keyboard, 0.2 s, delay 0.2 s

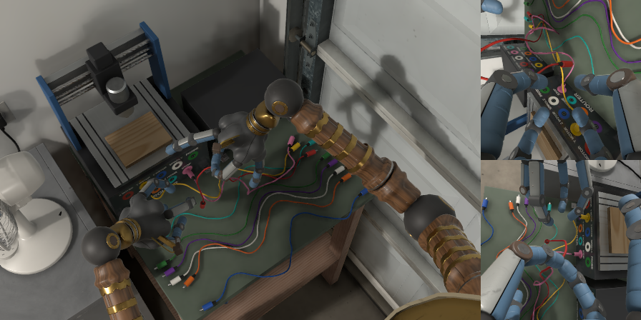R -100 1218 687, -57 81 -12, 1 15 99, 0, tips 0 -7 166, 116 0 177, 0 7 165, -116 0 177. L -203 1314 630, 44 64 63, 32 55 -77, 62, tips 0 41 179, 40 0 179, 0 -41 178, -41 0 179. Base. Camera 2301, -3 87 50, 100 3 0

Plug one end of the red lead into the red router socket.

-
